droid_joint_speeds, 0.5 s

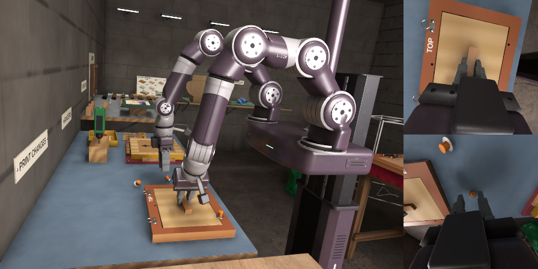R joints -5 40 24 92 0 29 -1, 445 -155 943, -8 0 -100, 10 -100 0, 33. L joints -1 39 35 95 -104 -33 20, 410 64 922, 1 -53 -85, -100 -2 0, 19. Torso joints 814. Base. Camera 596 851 1310, -26 -94 -22, -96 25 10

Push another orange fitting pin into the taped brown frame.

[-0.01, 0.05, -0.03, -0.06, -0.02, 0.12, 0.02, 0.65, 0.00, 0.00, 0.00, 0.00, 0.00, 0.00, 0.00, 1.00, 0.000, 0.000, 0.000, 0.000]
